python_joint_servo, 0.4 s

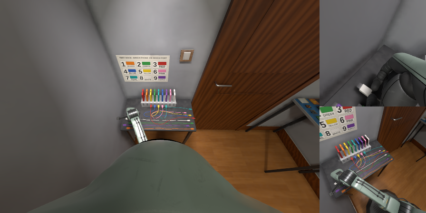R joints -26 8 94 3 -66 19, 560 285 799, -11 22 -97, 98 20 -6, 2, tips 23 40 129, 25 69 131, 8 53 82, -13 50 72. Torso joints 674. Base. Camera 102 2 1644, 58 1 -82, 2 -100 0
arm.servo_j([-0.453, 0.133, 1.647, 0.057, -1.159, 0.332])
arm.gripper.move(0.002)
arm.move_thumb(0.023, 0.040, 0.129)
arm.move_index(0.025, 0.069, 0.131)
arm.move_middle(0.008, 0.053, 0.082)
arm.move_ring(-0.013, 0.050, 0.072)
torso.move(0.674)
base.move(0.000, 0.000, 0.000)

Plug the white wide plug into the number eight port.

arm.servo_j([-0.442, 0.163, 1.571, 0.065, -1.114, 0.317])
arm.gripper.move(0.000)
arm.move_thumb(0.023, 0.042, 0.128)
arm.move_index(0.025, 0.067, 0.130)
arm.move_middle(0.008, 0.053, 0.081)
